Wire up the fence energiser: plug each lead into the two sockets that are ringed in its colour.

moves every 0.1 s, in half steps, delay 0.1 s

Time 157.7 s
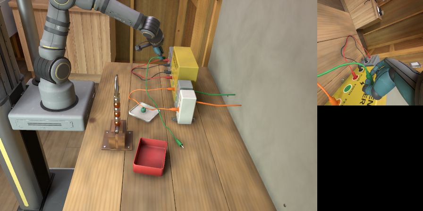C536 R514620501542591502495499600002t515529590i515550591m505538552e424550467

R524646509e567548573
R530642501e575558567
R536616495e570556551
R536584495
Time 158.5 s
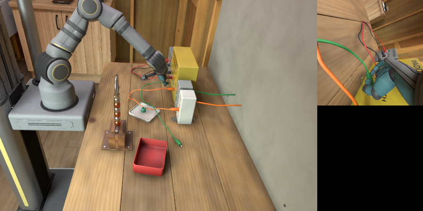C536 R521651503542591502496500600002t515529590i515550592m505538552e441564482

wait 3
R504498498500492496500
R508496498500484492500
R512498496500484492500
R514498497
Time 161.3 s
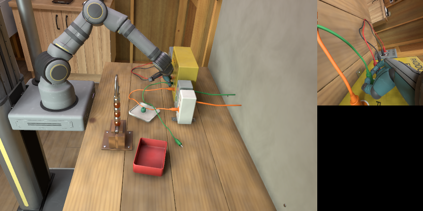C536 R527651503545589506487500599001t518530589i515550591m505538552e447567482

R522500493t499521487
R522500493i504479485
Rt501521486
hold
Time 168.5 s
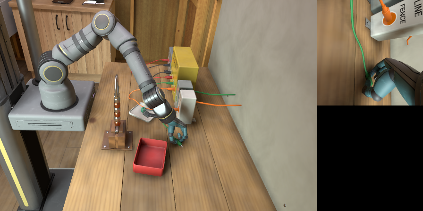C536 R533663412514585450585516551004t515526590i515549591m505537560e459573465

R500502498t501504498i501496498
Rt501505498i501495498m500500497
Rt500506497i501494497m500500497
Rt500507497i501493497
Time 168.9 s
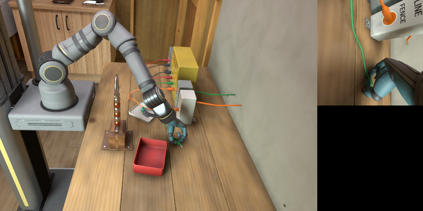C536 R532663412514585450585515550004t515526590i515549591m506537557e459573466

R500500498t501509496i502491495m500500498
R500484500m500501498
R496464504498496502500t501511495i502489495
R485440527492484504500t501510496i501491496
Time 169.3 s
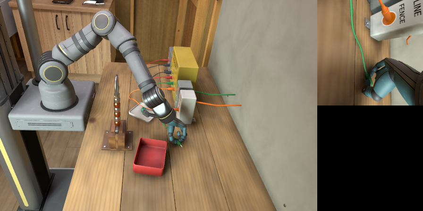C536 R532662412514585450585516550004t515526590i516549591m506537554e459573465

R470424553484470505500t500506498i500494498m500501499e437444532
R455420580476456507500t500505499i500495498e415432537
R444424596470446507500t501506498i501494497e399430532
R440432606470440507500t501508497i501493496
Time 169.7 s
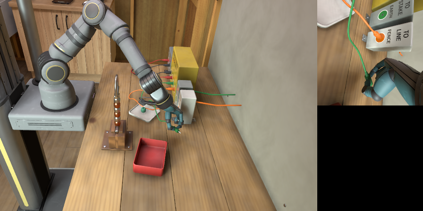C536 R528650420520581445575523562004t515526590i515548592m506538553e451565469

R442438612472438505500t501509496i502492495
R445448618480438505500t501510495i502491494
R453462622490438508500t501511495i502490494e415460481
R465480623504438512500i502489493e451478484
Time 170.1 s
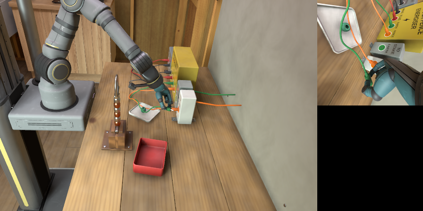C536 R520640439537574443551535579004t515526590i516548592m506538553e433554471

R479500621515440515500t501512494e488494494
R492520606529444515500e528512505
R505536588542448514500
R513548571551454514500
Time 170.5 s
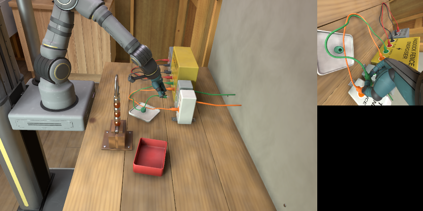C536 R517641458547580464520530593004t515526590i515548592m506538553e428552469

R522554557554460512500
R529552539546470510500
R533544525532480507500
R528528513518490505500t502510496i502491495
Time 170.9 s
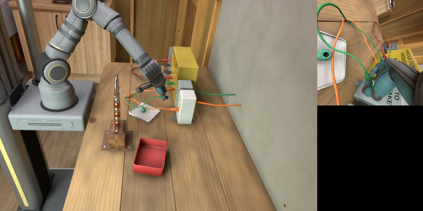C536 R520649468546589496498506600004t515526590i515548592m506538553e442559471

Rt501506497i501494497
R506504500504498500500t501505498i501495497
Ri500495497
hold
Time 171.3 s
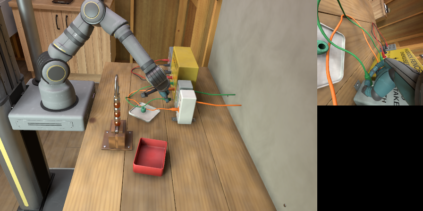C536 R523652469545589502495500600004t515526591i516548592m506538553e449564471

hold
hold
R506494500500500496500
R510490500500498492500
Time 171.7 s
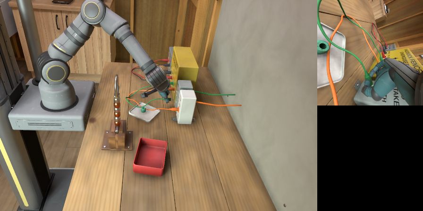C536 R523652469545589503495500600004t515526591i515548592m506538553e449564471

R514490501
R514494501
R516496501
R514498501
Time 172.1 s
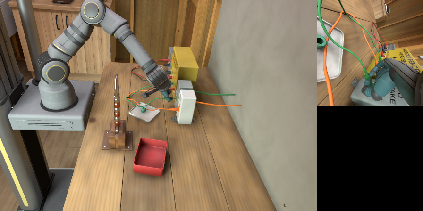C536 R525650469548588503494500600004t515526591i515548592m506538553e449564471

R510500498
R506500498
hold
hold
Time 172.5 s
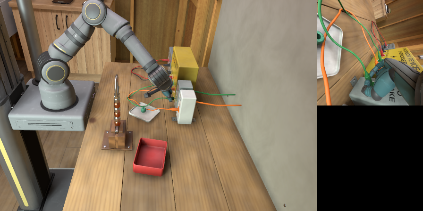C536 R527650470548588503494500600004t515526591i515549592m506538553e450565471

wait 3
R504500498t500506498i501494497
R508500498t501509496i502491495
R510500498
R512500498t501511495i502489494
Rt501513493i502487492
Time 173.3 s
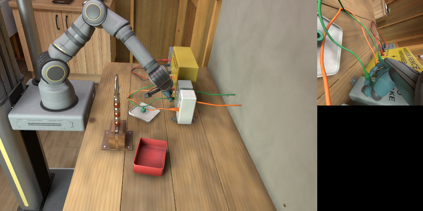C536 R527650470548588503494500600004t516526590i516548592m506538553e450565471

Rt501515492i502486491
Rt502517491i503484489
Rt502519489i504483487
Rt502520489i504482487
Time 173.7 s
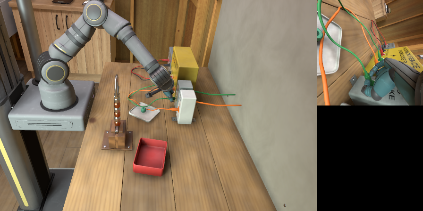C536 R528650470548588503494500600004t516527590i516548592m506538553e451566471

Rt502520488
Rt502521487i505481486
R508500496
R514500495t502522486i505480485
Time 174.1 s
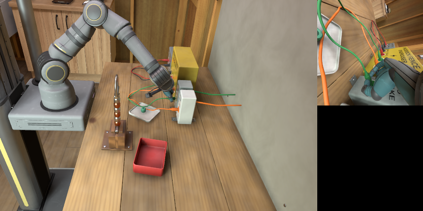C536 R528650470548588503493500600004t516527591i515548591m506538553e451566471

R518500495
R520500495
R522500495
R520498495
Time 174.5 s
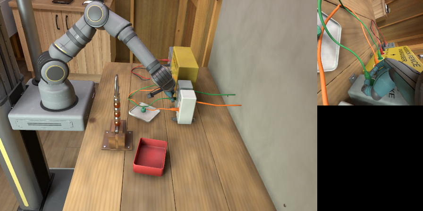C536 R529651470548588503493500600003t517527590i515549592m506538553e452567471

R518498495
hold
hold
hold
R508498494t499519488i504481486
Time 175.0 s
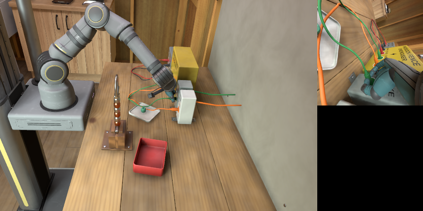C536 R530650470548588503493500600003t518528590i515549592m506538553e453567471

R502500496t499517490i504483488
R498500496t499515492i503485490
R494500498t499511494i502488493
R492498498t500504498i501496498
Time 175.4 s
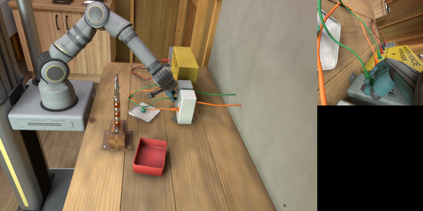C536 R530650470548588503493500600003t518528590i515549592m506538553e452567471

Rt501499500i499500500e496498506
Rt501498500i499501500
Rt501498500i499502499
Rt500497500i500502499
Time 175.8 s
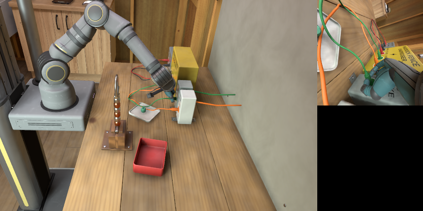C536 R529650469548588503494500600006t518526590i515551593m506538553e452566471

Rt499495500i499506499m500499501
Rt498497500m500499505
Rt498499500i500503500m500498506
Rt498500500i500501500m500499506
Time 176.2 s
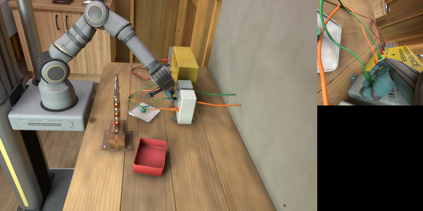C536 R529650469548588503494500600011t517522590i514556592m506537555e452566471

Rm500500505
Rt499500500m500500504
R500498498
hold
hold
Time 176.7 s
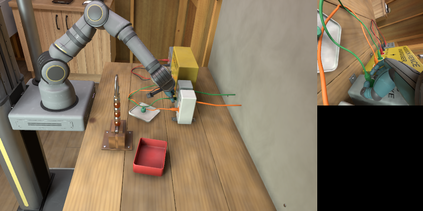C536 R529650469548588503494500600011t515523590i515556592m506536562e452566471

hold
R494486500t499498500i499502500
R482470499t499497500i499503500
R460444502t499491502i499508500
R438420506t498489501i498512500
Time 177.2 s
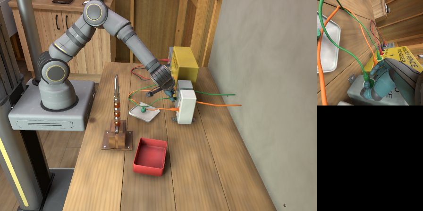C536 R528649470548588503494500600013t514521590i514558592m506536562e450565471

R425400513t499485507i499516507
R423388519t499488505
R427384523i500507505
R433388525t499496502
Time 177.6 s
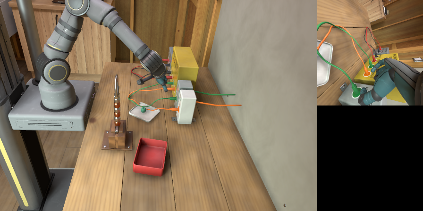C536 R518634471548587503494500600035t513507596i513574597m506536562e435554467

R447406520t500498501
R463432515
R482460507
hold
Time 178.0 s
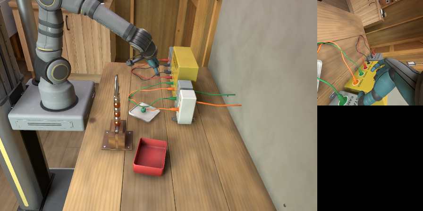C536 R508619475548587503494500600040t513503597i513576598m506536562e418548455

hold
R500498500
hold
hold
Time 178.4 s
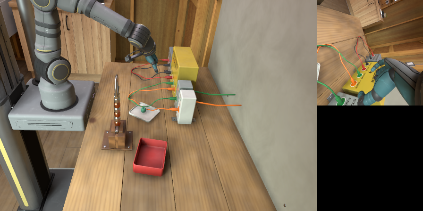C536 R507616476548588503494500600040t513503597i513576598m506536562e416548453

hold
hold
hold
hold
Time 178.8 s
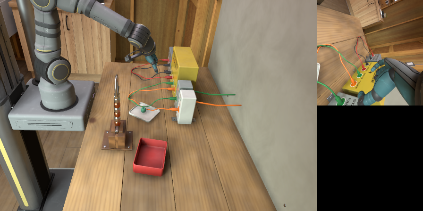C536 R507616476548588503494500600040t513503597i513576598m506536562e416548452

hold
hold
hold
hold
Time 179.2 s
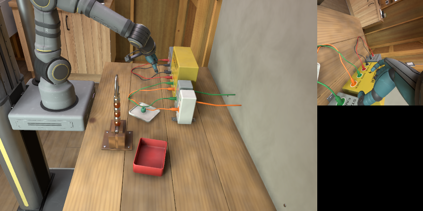C536 R507616476548588503494500600040t513503597i513576598m506536562e416548452

done
